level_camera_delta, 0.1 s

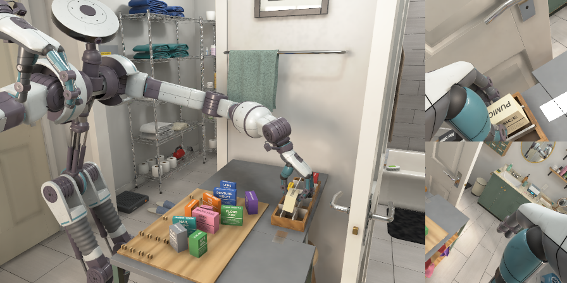R -354 100 665, 0 100 0, 95 0 -32, 119, tips 21 -14 152, 30 130 154, 6 130 155. L 299 548 1087, -13 99 7, -89 -15 44, 33, tips 22 -31 153, 34 -85 154, 9 -84 154. Base. Camera 1490, 0 29 96, 100 1 0

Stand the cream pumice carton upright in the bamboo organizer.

R500500500 L499506501499501499485t501483495i499508498m500510497 B500500500
